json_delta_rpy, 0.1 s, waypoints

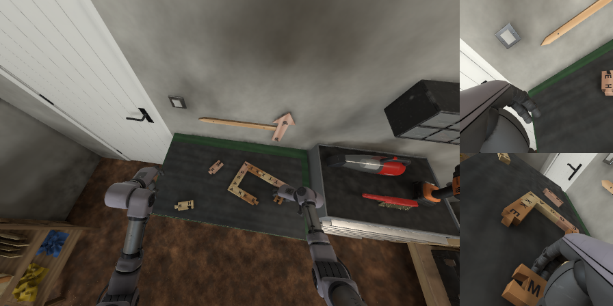R 404 -301 901, 0 0 -100, 54 84 0, 40, tips 15 20 124, 23 74 126, 5 74 125, -12 43 56, -28 40 51. L 429 329 1151, 0 0 -100, -100 0 0, 66, tips 15 -6 124, 24 -87 125, 5 -87 125, -11 -40 66, -27 -38 59. Base. Head 0 63. Camera 223 0 1846, 45 0 -89, 0 -100 0

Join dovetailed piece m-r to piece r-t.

{"right": {"position": {"x": 1.0, "y": 0.1, "z": -4.2}, "rotation": {"roll": -0.1, "pitch": -0.1, "yaw": 0.0}, "grip": 0.26, "thumb": {"thumb_x": 0.9, "thumb_y": 10.9, "thumb_z": -1.9}, "index": {"index_x": -0.9, "index_y": -6.2, "index_z": -0.6}, "middle": {"middle_x": 0.0, "middle_y": -5.3, "middle_z": -1.3}, "ring": {"ring_x": 0.2, "ring_y": -0.9, "ring_z": -0.1}, "little": {"little_x": 0.4, "little_y": -0.8, "little_z": -0.1}}, "left": {"position": {"x": 0.0, "y": 0.6, "z": -0.5}, "rotation": {"roll": 0.3, "pitch": 0.0, "yaw": 0.2}, "thumb": {"thumb_x": 0.1, "thumb_y": 0.0, "thumb_z": 0.0}, "index": {"index_x": 0.1, "index_y": 0.2, "index_z": 0.0}, "middle": {"middle_x": 0.0, "middle_y": 0.4, "middle_z": 0.0}, "ring": {"ring_x": -0.1, "ring_y": 0.1, "ring_z": -0.5}, "little": {"little_x": 0.0, "little_y": 0.0, "little_z": 0.1}}, "base": {"forward": -0.2, "left": -0.1, "turn_left": -0.1}, "head": {"pan": 0.7, "tilt": 0.0}}
